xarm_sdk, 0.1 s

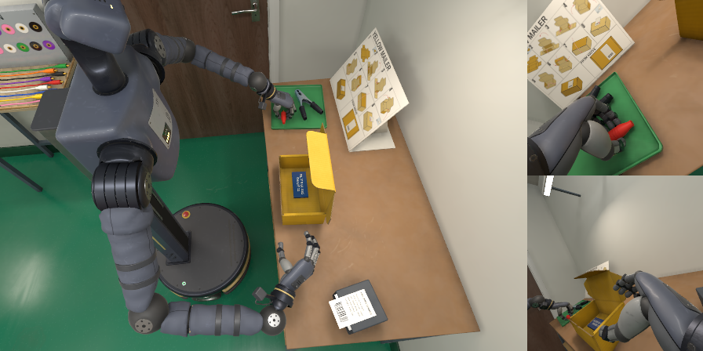R 445 -285 1021, 0 96 -27, 91 11 39, 70, tips 15 4 124, 21 90 125, 4 89 125, -13 90 121, -27 92 108. L 503 328 869, 2 3 -100, -99 11 -2, 23, tips 15 -25 124, 21 -63 125, 4 -63 125, -12 -61 122, -28 -62 109. Base. Camera 360 -575 1901, 2 51 -86, 99 -10 -4
right.set_servo_cartesian([445.1, -285.1, 1020.6, 124.6, -61.4, 148.9])
right.set_gripper_position(620)
right.move_thumb(15.4, 4.3, 124.4)
right.move_index(20.9, 89.5, 125.2)
right.move_middle(3.8, 89.1, 125.1)
right.move_ring(-12.6, 89.7, 121.5)
right.move_little(-27.4, 91.6, 108.4)
left.set_servo_cartesian([502.7, 328.4, 869.0, -179.0, 1.7, -96.1])
left.set_gripper_position(201)
left.move_thumb(14.6, -25.3, 124.3)
left.move_index(20.7, -62.8, 125.1)
left.move_middle(4.1, -63.2, 124.9)
left.move_ring(-12.3, -60.9, 121.8)
left.move_little(-28.1, -61.5, 109.4)
base.move(0.0, 0.0, 0.0)

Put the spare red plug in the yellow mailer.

right.set_servo_cartesian([445.9, -284.8, 1020.4, 124.7, -61.4, 148.8])
right.set_gripper_position(621)
right.move_thumb(15.2, 4.9, 124.4)
right.move_index(21.0, 88.7, 125.8)
right.move_middle(3.8, 88.4, 125.1)
right.move_ring(-12.6, 89.6, 121.5)
right.move_little(-27.8, 92.2, 108.1)
left.set_servo_cartesian([502.9, 328.5, 865.7, -178.9, 1.7, -96.1])
left.set_gripper_position(43)
left.move_thumb(15.4, -30.1, 124.4)
left.move_index(20.7, -58.8, 125.1)
left.move_middle(4.1, -59.2, 124.9)
left.move_ring(-12.3, -55.9, 121.7)
left.move_little(-27.1, -55.5, 109.4)
